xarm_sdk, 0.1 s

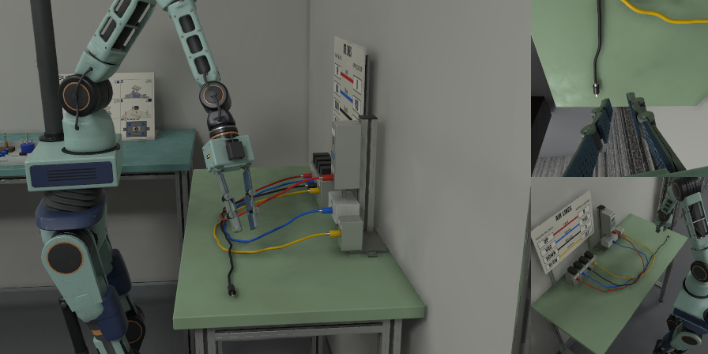R 382 -404 989, 15 -47 -87, 95 30 0, 28. Base. Camera 225 -1653 1469, 15 94 -29, 99 -16 -1
arm.set_servo_cartesian([381.5, -404.3, 989.4, 179.9, 29.7, 107.3])
arm.set_gripper_position(170)
base.move(0.0, 0.0, 0.0)

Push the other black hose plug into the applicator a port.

arm.set_servo_cartesian([357.7, -431.4, 962.4, 179.8, 30.2, 98.2])
base.move(0.1, -0.1, 0.0)
